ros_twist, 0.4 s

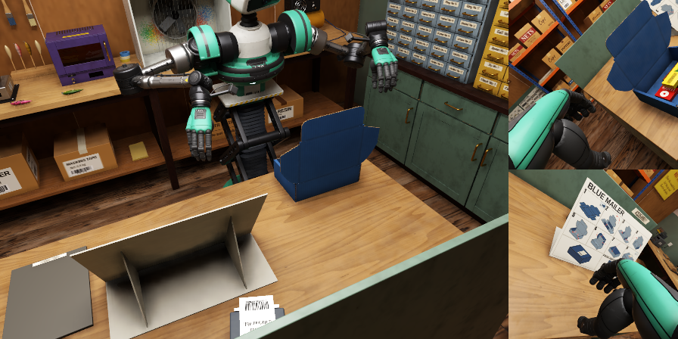R 512 -351 984, 13 -7 -99, 91 -38 14, 54, tips 15 12 124, 21 82 125, 4 81 125, -13 82 122, -26 81 111. L 506 295 1052, 24 -9 -97, -89 37 -25, 68, tips 15 -5 124, 21 -88 126, 4 -88 125, -13 -89 122, -26 -87 110. Base. Camera 1452 -563 1584, -76 29 -58, 40 92 -6

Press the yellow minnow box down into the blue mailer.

right_twist: {linear: {x: 0.000, y: 0.000, z: 0.000}, angular: {x: 0.00, y: 0.00, z: 0.00}}
right_gripper: {position: 0.055}
right_thumb: {thumb_x: 0.000, thumb_y: 0.000, thumb_z: 0.000}
right_index: {index_x: 0.000, index_y: 0.000, index_z: 0.000}
right_middle: {middle_x: 0.000, middle_y: 0.000, middle_z: 0.000}
right_ring: {ring_x: 0.000, ring_y: 0.000, ring_z: 0.000}
right_little: {little_x: 0.000, little_y: 0.000, little_z: 0.000}
left_twist: {linear: {x: 0.067, y: -0.072, z: 0.021}, angular: {x: -0.07, y: -0.15, z: -0.09}}
left_gripper: {position: 0.068}
left_thumb: {thumb_x: 0.000, thumb_y: 0.000, thumb_z: 0.000}
left_index: {index_x: 0.000, index_y: 0.000, index_z: 0.000}
left_middle: {middle_x: 0.000, middle_y: 0.000, middle_z: 0.000}
left_ring: {ring_x: 0.000, ring_y: 0.000, ring_z: 0.000}
left_little: {little_x: 0.000, little_y: 0.000, little_z: 0.000}
cmd_vel: {linear: {x: 0.000, y: 0.000}, angular: {z: 0.000}}
